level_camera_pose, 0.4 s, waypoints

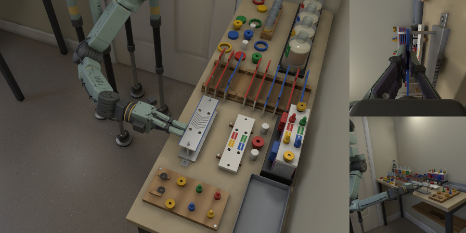R 9 819 595, 92 4 -40, -4 100 2, 4. Base. Camera 889, -1 78 62, 100 1 0
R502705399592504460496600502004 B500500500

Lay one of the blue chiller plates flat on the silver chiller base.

R502714398591517461485599507000
